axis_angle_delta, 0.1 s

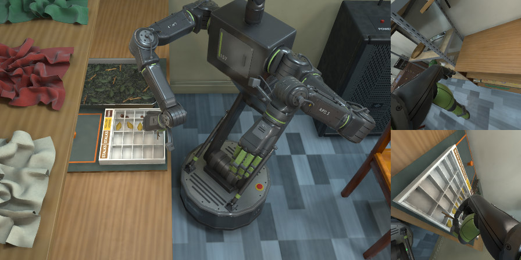R 421 -71 75, -48 -26 -84, 65 -75 -14, 0, tips 18 37 106, 19 53 108, 7 44 66, -10 41 59, -22 41 54. L 463 376 384, 0 0 -100, -100 0 0, 96, tips 15 12 123, 21 -106 124, 4 -106 125, -13 -107 122, -28 -104 102. Base. Camera 1019 697 1231, -47 -44 -77, -72 69 5

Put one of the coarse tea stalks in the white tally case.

right position: 0.0 -0.1 -0.2; thumb: 0.0 0.3 -0.1; index: 0.0 -0.3 -0.1; middle: 0.0 0.0 0.0; ring: 0.0 0.0 0.1; little: 0.1 -0.1 0.1
left rotation: 0.81 0.58 -0.03 0.1
base: 0.0 0.0 0.0
